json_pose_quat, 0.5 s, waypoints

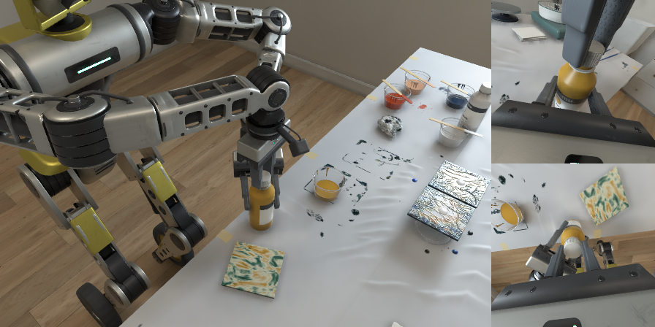R 451 111 903, 0 0 -100, 8 -100 0, 31. L 456 107 826, 66 -67 -35, -71 -70 0, 53. Camera 772 -324 1460, -46 55 -69, 77 64 0
{"right": {"position": [0.451, 0.111, 0.903], "rotation": [0.001, 0.999, 0.042, -0.001], "gripper": 0.031}, "left": {"position": [0.456, 0.107, 0.826], "rotation": [0.219, 0.757, -0.317, 0.528], "gripper": 0.053}}

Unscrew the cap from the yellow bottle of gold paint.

{"right": {"position": [0.451, 0.110, 0.910], "rotation": [0.001, 0.962, 0.273, 0.000], "gripper": 0.000}, "left": {"position": [0.455, 0.107, 0.825], "rotation": [0.219, 0.758, -0.315, 0.528], "gripper": 0.043}}
